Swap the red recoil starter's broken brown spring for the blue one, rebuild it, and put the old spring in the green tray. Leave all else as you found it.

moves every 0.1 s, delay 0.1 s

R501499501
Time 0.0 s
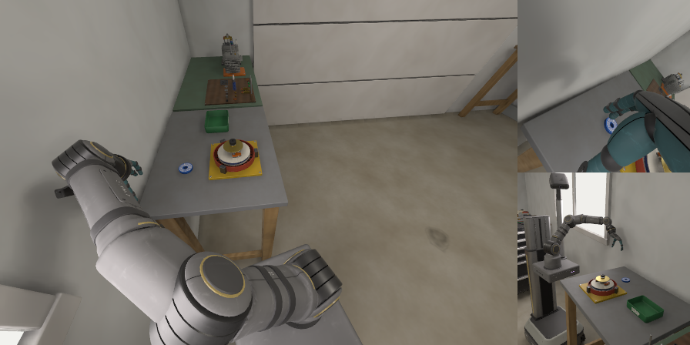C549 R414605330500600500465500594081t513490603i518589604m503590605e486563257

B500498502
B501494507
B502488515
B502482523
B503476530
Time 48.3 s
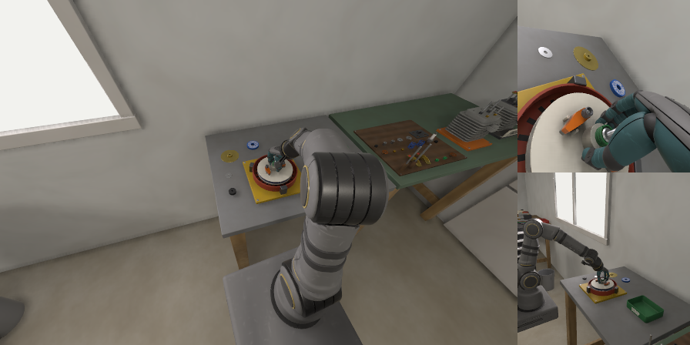C549 R516631375500600500450500586028t513517605i518558606m503559605e527547285

Rt501516496i500489497m501496499
Rt502527491i499483494m501493497
R500495500t503529490i499481493m501491497
R500486500t503529489i499479492m500489496
R500475501
R501468501
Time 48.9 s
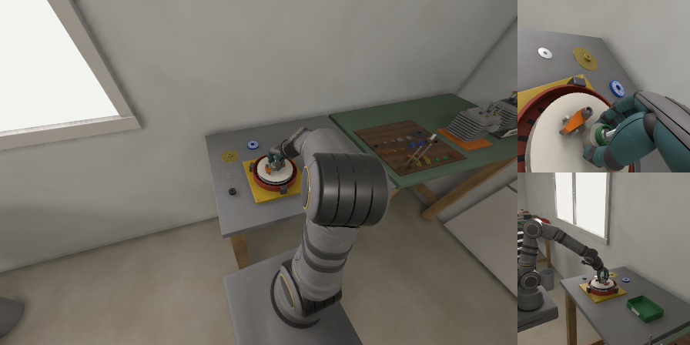C549 R516629374500600500450500586025t512520604i518557605m503558605e527547283

R501463500
R501462500
R500462500
R500462501
R509465500
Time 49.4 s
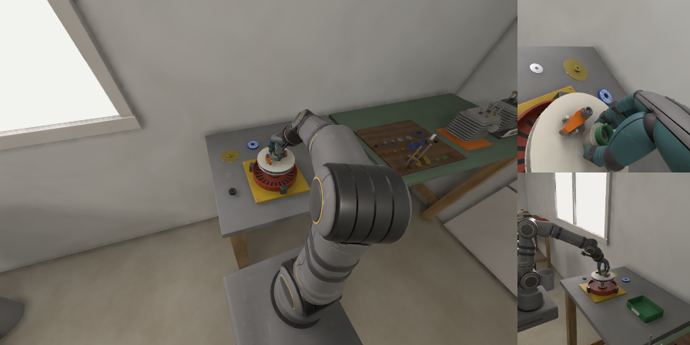C549 R516614374500600500450500586025t512520604i519557605m503558605e529546278

R525468499
R543476498
R557486497
R564495496t504529489
R568502496
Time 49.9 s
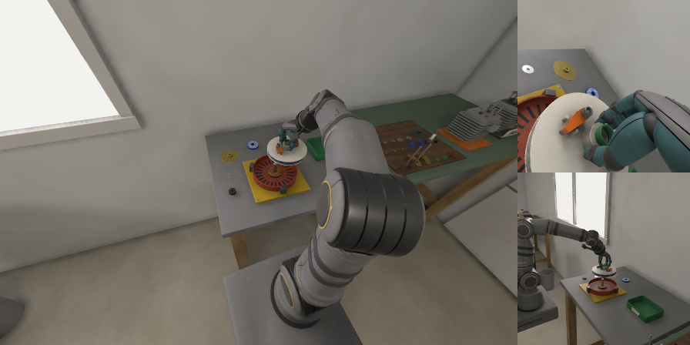C549 R531604374500600500450500586025t512520604i519557605m503558605e531546277

R568507495
R567512496
R564521496
R559531496e503509537
R548539497
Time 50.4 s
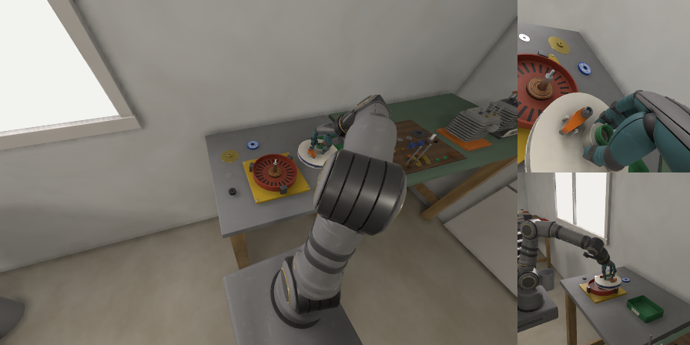C549 R558609372500600500450500586025t513520604i519557605m503558605e532548289

R533544498
R519544499
R508541499
R502537500
R500534500
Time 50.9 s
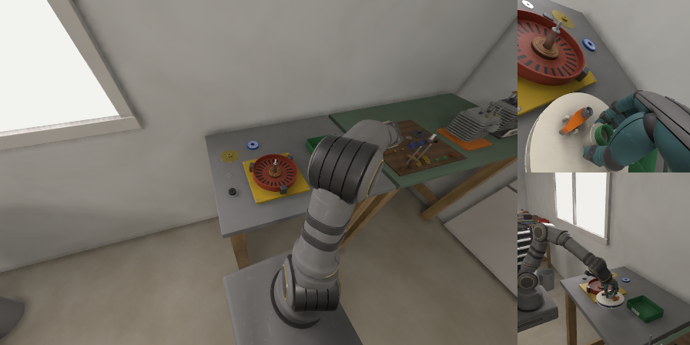C549 R569626371500600500450500586025t513520604i519557605m503558605e533552299

R500532500t505529489
R500529500
R499522500501500500500
R499513500
R500505500
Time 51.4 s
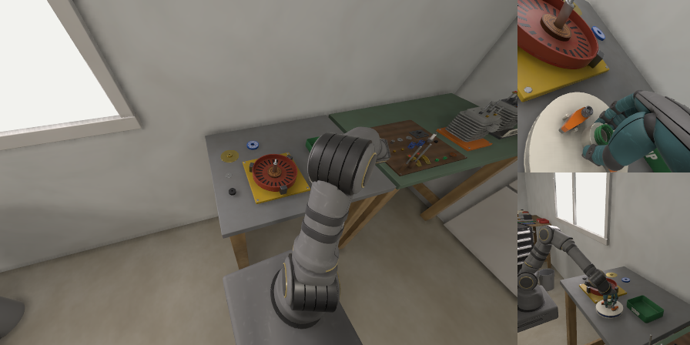C549 R569639371500600500450500586025t514520604i519557605m503557605e535554304

hold
hold
Rt502522493i498484495m501493498
R500499501t501508499i499494499m500498500
Rt500499500i500501500m500501500
R500497501t500499500i501501500
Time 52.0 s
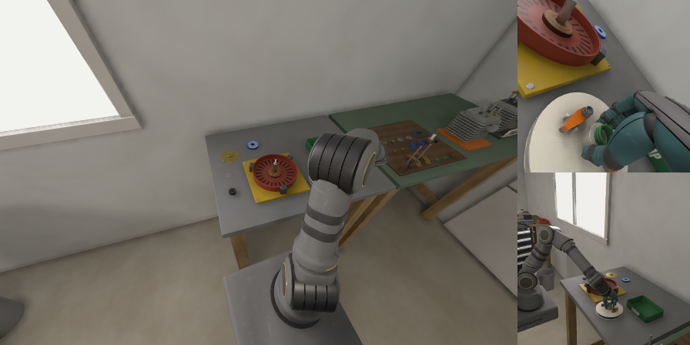C549 R569639371500600500450500586027t514518605i518558606m503558605e535554304

R500488500t500499500i501502500m500502500
R500475500t500499500i500502500m500502500
R499460500500502500500t500495500i500505500m500506500
R496451500500506500500t499491500i500510500m500511500
R485448502500512500500t499487500i500514500m500515500
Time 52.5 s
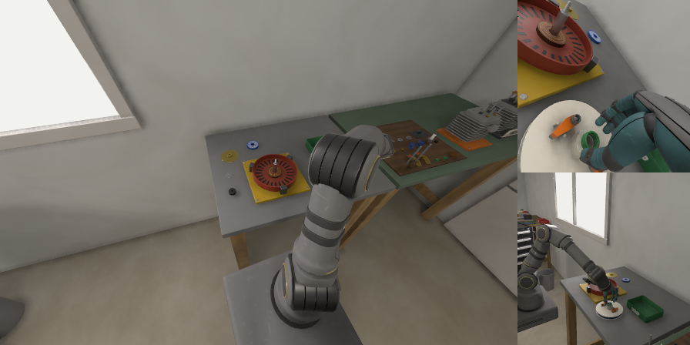C549 R569628371500600500452500588039t514513605i519564606m503564605e533552298

R471451503500518500500t499485500i499516500m500516500
R457461503499522500500
R446471504499524501500t500494500
R440480505500525501500i500501499
R438486506501525501500
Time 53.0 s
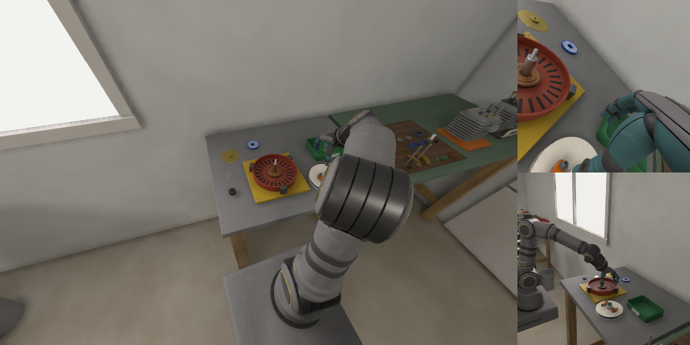C549 R552613372500600499479501598069t513498605i518580606m503580605e532546278

R436491506501525500500
R436494507501525500500
R436498506501525500500
R439502506501524500500
R451510505501520500500
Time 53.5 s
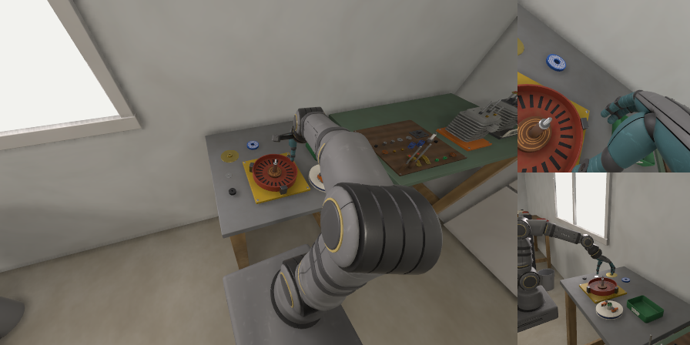C549 R525611374500600500514500599069t513498605i518579605m503580605e530546272

R466518504501515501500
R482524502500509501500
R492527501
R498529501
R500529501
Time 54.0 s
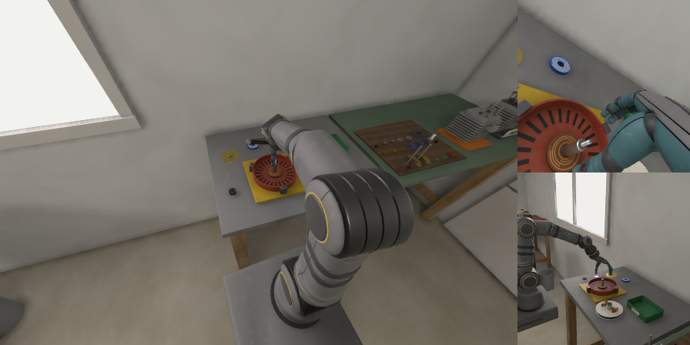C549 R516620375500600500528500596069t513498605i518579605m503580605e527546277

R501530500
R501529500
R500529500
R500528501
R500528501
